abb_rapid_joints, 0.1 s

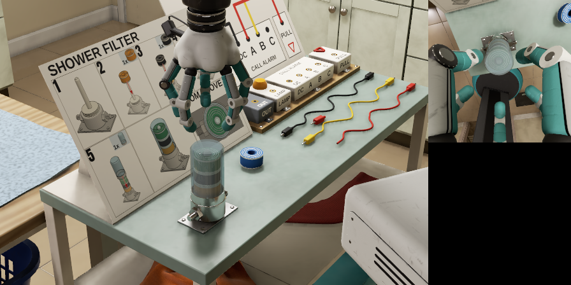R joints -17 41 90 0 49 144, 632 174 207, 1 0 -100, -60 -80 0, 80, tips 0 -48 147, 45 -15 147, 28 39 147, -28 39 146, -46 -15 146. Torso joints 828. Camera -340 563 730, 81 -33 -49, -38 -92 -1
MoveAbsJ [-17.0,41.2,89.6,-0.3,48.5,143.9], vmax, fine, tool0;
g_MoveTo 79.6;
Set_thumb [0.0,-47.6,146.9];
Set_index [45.1,-15.0,147.0];
Set_middle [27.8,38.8,146.6];
Set_ring [-27.9,39.1,146.4];
Set_little [-45.6,-14.8,146.4];
Set_torso [828.2];

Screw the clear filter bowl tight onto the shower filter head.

MoveAbsJ [-17.0,39.0,89.1,-0.2,51.6,143.9], vmax, fine, tool0;
g_MoveTo 79.9;
Set_thumb [0.0,-47.7,146.9];
Set_index [45.3,-14.9,146.9];
Set_middle [27.6,38.8,146.6];
Set_ring [-27.9,39.3,146.4];
Set_little [-45.5,-14.2,146.4];
